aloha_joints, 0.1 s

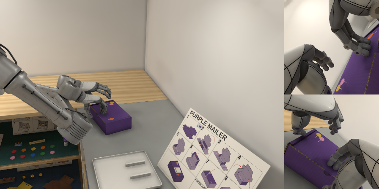R joints 40 22 -81 106 -7 -85 89, 536 38 79, 20 2 -98, 98 10 20, 46, tips 13 20 134, 25 81 135, 6 82 135, -12 82 131. L joints 8 33 -42 103 -27 -19 38, 609 134 109, 67 -10 -73, -53 62 -57, 72, tips 12 -9 131, 25 -96 136, 7 -96 135, -12 -97 131. Torso joints 834. Base. Camera 131 -1231 817, 43 80 -43, 89 -46 3
[0.144, 0.579, -0.728, 1.798, -0.474, -0.332, 0.659, 0.69, 0.012, -0.009, 0.131, 0.025, -0.096, 0.136, 0.007, -0.096, 0.135, -0.012, -0.097, 0.131, 0.698, 0.383, -1.421, 1.856, -0.123, -1.478, 1.558, 0.44, 0.013, 0.020, 0.134, 0.025, 0.081, 0.135, 0.006, 0.082, 0.135, -0.012, 0.082, 0.131, 0.834, 0.000, 0.000, 0.000]

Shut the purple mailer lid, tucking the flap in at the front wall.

[0.143, 0.580, -0.722, 1.796, -0.466, -0.325, 0.666, 0.76, 0.010, -0.003, 0.133, 0.025, -0.094, 0.136, 0.007, -0.093, 0.135, -0.012, -0.094, 0.131, 0.698, 0.384, -1.416, 1.853, -0.096, -1.474, 1.550, 0.39, 0.014, 0.024, 0.134, 0.025, 0.078, 0.135, 0.007, 0.078, 0.135, -0.012, 0.078, 0.131, 0.833, 0.000, 0.000, 0.000]
